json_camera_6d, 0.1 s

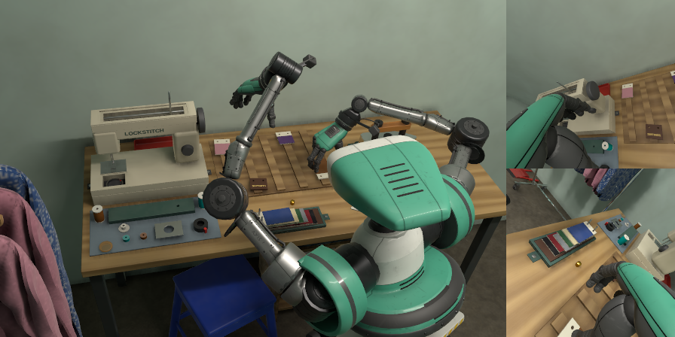R 231 -15 1682, -6 73 68, -86 31 -41, 64, tips 15 8 124, 24 87 125, 6 87 125, -10 40 66, -22 39 60. L 12 -149 1401, -4 74 67, 63 54 -56, 96, tips 15 12 123, 21 -106 124, 4 -106 125, -13 -107 122, -28 -104 102. Base. Camera 1986, 4 -74 -67
{"right": {"position": [0.231, -0.015, 1.682], "rotation": [0.513, 0.610, -0.604, -0.856, 0.312, -0.412], "gripper": 0.064, "thumb": [0.015, 0.008, 0.124], "index": [0.024, 0.087, 0.125], "middle": [0.006, 0.087, 0.125], "ring": [-0.010, 0.040, 0.066], "little": [-0.022, 0.039, 0.060]}, "left": {"position": [0.012, -0.149, 1.401], "rotation": [0.776, -0.404, 0.485, 0.630, 0.540, -0.558], "gripper": 0.096, "thumb": [0.015, 0.012, 0.123], "index": [0.021, -0.106, 0.124], "middle": [0.004, -0.106, 0.125], "ring": [-0.013, -0.107, 0.122], "little": [-0.028, -0.104, 0.102]}, "base": [0.000, 0.000, 0.000]}

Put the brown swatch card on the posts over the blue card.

{"right": {"position": [0.240, -0.021, 1.706], "rotation": [0.341, 0.659, -0.671, -0.938, 0.187, -0.292], "gripper": 0.064, "thumb": [0.015, 0.008, 0.124], "index": [0.024, 0.087, 0.125], "middle": [0.006, 0.086, 0.125], "ring": [-0.010, 0.040, 0.065], "little": [-0.021, 0.040, 0.060]}, "left": {"position": [0.013, -0.149, 1.401], "rotation": [0.776, -0.403, 0.486, 0.630, 0.540, -0.558], "gripper": 0.096, "thumb": [0.015, 0.012, 0.123], "index": [0.021, -0.106, 0.124], "middle": [0.004, -0.106, 0.125], "ring": [-0.013, -0.107, 0.122], "little": [-0.028, -0.104, 0.102]}, "base": [0.000, 0.000, 0.000]}
